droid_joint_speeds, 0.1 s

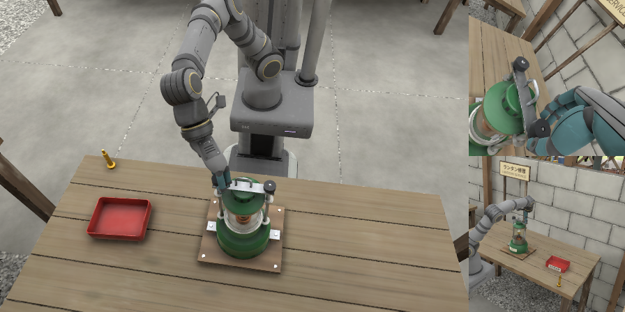R joints 58 30 58 78 0 59 -47, 548 -58 292, -1 -1 -100, 79 61 -1, 31, tips 13 17 104, 17 61 105, 3 61 105. Torso joints 475. Base. Camera 907 44 868, -59 -11 -80, -15 99 -2

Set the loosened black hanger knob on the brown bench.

[-0.90, -0.71, -0.90, 0.49, -0.96, -0.52, 2.82, 0.60, 0.000, 0.000, 0.000, 0.000, 0.000, 0.000, 0.000, 0.000, 0.000, 0.000, 0.000, 0.000, 0.00]
